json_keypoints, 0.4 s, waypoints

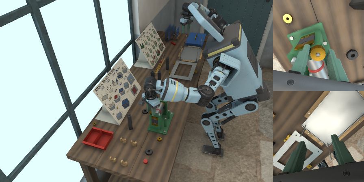R 432 -298 255, 0 0 -100, -57 -82 0, 50. L 429 672 149, 0 0 -100, 84 -54 0, 34. Base. Camera 90 1572 1083, 33 -71 -62, -92 -37 -7
{"right": {"points": [432.2, -298.7, 375.2, 452.0, -269.6, 255.3, 412.4, -326.9, 255.1]}, "left": {"points": [428.4, 671.7, 268.6, 451.3, 657.2, 148.7, 406.2, 686.4, 148.6]}, "base": [0.0, 0.0, 0.000]}

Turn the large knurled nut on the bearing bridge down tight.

{"right": {"points": [431.8, -298.9, 375.0, 451.6, -269.7, 255.1, 412.0, -327.1, 254.9]}, "left": {"points": [427.4, 672.2, 268.7, 453.6, 681.2, 148.9, 403.1, 662.6, 148.6]}, "base": [-0.2, 0.5, 0.000]}
